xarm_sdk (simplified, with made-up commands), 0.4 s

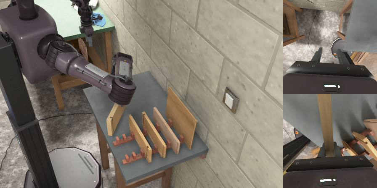R 334 -245 143, 0 1 -100, 60 -80 0, 22. L 436 234 240, 0 0 -100, -22 -98 0, 50. Base. Camera -290 -1264 1286, 45 59 -67, 80 -60 0
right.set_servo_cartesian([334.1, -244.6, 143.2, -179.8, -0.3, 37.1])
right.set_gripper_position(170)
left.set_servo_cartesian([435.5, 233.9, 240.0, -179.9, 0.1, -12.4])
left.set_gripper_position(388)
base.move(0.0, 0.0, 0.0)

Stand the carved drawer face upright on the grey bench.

right.set_servo_cartesian([379.3, -154.7, 138.9, -179.9, -0.5, 17.3])
right.set_gripper_position(0)
left.set_servo_cartesian([435.6, 234.7, 239.7, -180.0, 0.1, -12.4])
base.move(0.1, 0.1, 0.0)
